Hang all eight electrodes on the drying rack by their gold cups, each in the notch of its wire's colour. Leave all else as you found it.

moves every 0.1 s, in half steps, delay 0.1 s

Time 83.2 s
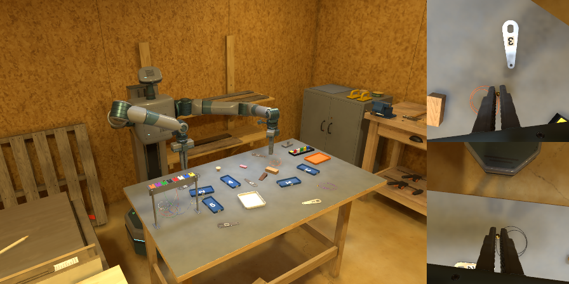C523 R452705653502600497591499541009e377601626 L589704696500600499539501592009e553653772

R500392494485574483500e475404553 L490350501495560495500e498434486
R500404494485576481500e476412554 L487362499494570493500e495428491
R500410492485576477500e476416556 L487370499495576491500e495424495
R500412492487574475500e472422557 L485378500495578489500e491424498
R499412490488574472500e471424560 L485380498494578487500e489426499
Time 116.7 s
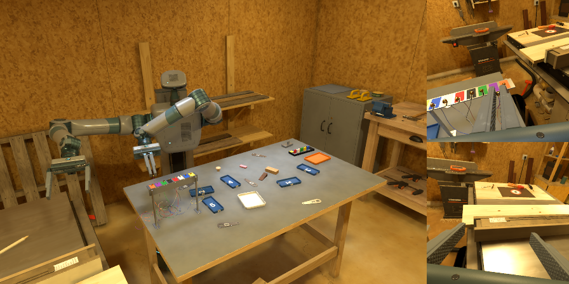C523 R357653498525541412404500472128e295632630 L428666554531540414406500466009e481599628

L502498501
hold
hold
hold
L503496503
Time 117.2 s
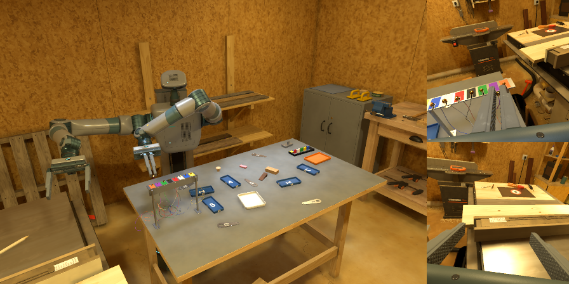C523 R357653498525541412404500472128e295632630 L428666554531541414406500466009e481599628

hold
hold
L503498503
hold
hold
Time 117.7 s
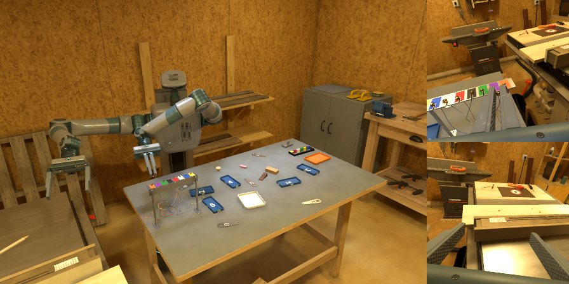C523 R357653498525541412404500472128e295632630 L428666554531541414406500466009e481599628

L510504491
L517510481
L522514473
L519512472
L516506475
L515502479
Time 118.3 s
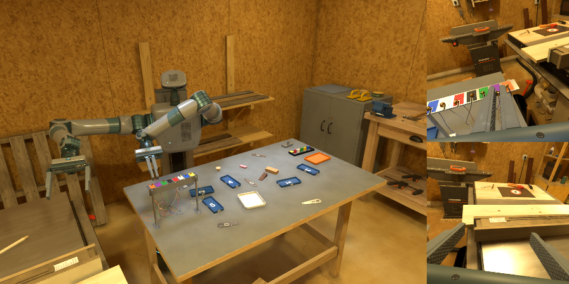C523 R357653498525541412404500472128e295632630 L431668549531541414406500466009e484602626

L514500482
L512498484
L511500487
L508500492
L505502496
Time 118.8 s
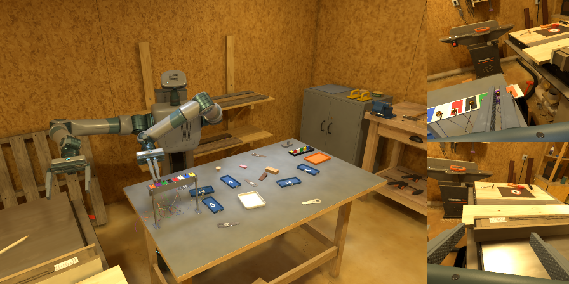C523 R357653498525541412404500472128e295632630 L434669544531541414406500466009e486603626

hold
hold
hold
hold
hold
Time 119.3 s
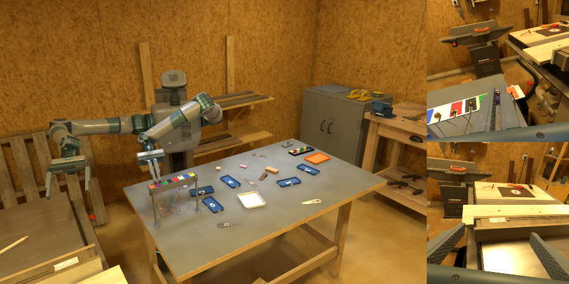C523 R357653498525541412404500472128e295632630 L434669544531541414406500466009e486603625

hold
hold
hold
hold
hold
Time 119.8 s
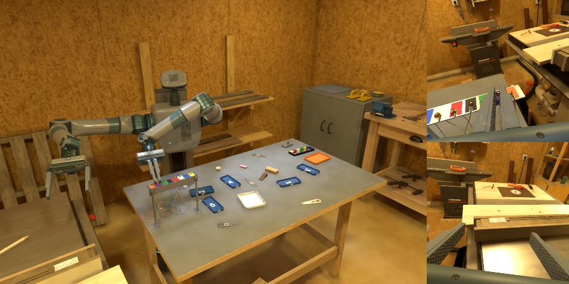C523 R357653498525541412404500472128e295632630 L434669544531541414406500466009e486603625

hold
hold
hold
hold
hold
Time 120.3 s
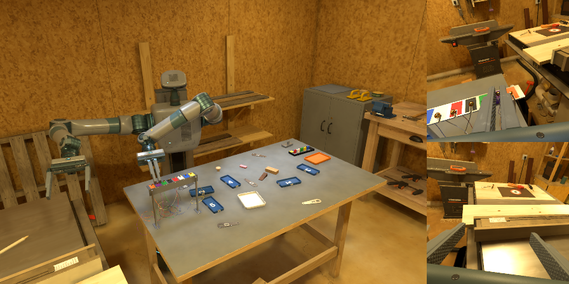C523 R357653498525541412404500472128e295632630 L434669544531541414406500466009e486603625

L503498503500500500506
hold
hold
L501498502
L500498506
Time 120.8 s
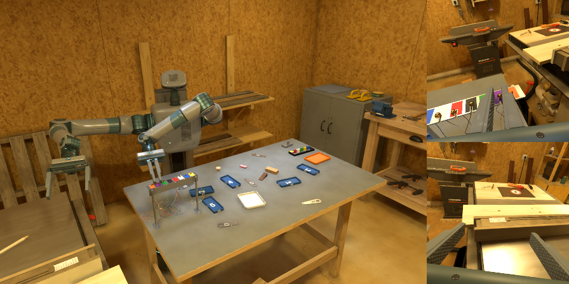C523 R357653498525541412404500472128e295632630 L434669544531541414406500466015e486603625

L495496518
L489486536
L482468561
L480450586e485454527
L490440613e493440535
